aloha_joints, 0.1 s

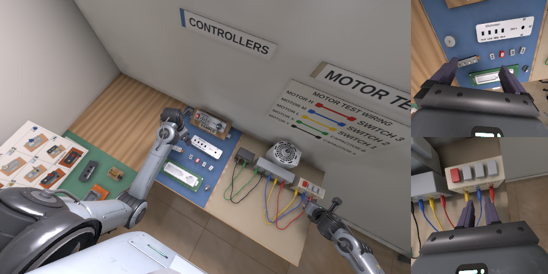R joints 17 64 -61 91 -16 -27 -95, 440 -422 105, 48 -1 -88, -1 -100 0, 25. L joints -2 -1 4 103 14 -99 141, 421 273 180, 3 -6 -100, -37 -93 5, 94. Torso joints 654. Base. Camera 209 26 959, 32 17 -93, 47 -88 0
[-0.036, -0.026, 0.074, 1.789, 0.236, -1.734, 2.454, 1.00, 0.292, 1.114, -1.060, 1.583, -0.287, -0.465, -1.653, 0.27, 0.654, 0.000, 0.000, 0.000]

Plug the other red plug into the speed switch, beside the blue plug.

[-0.037, -0.025, 0.073, 1.789, 0.237, -1.734, 2.455, 1.00, 0.236, 1.139, -1.080, 1.750, -0.158, -0.592, -1.670, 0.27, 0.654, 0.000, 0.000, 0.000]
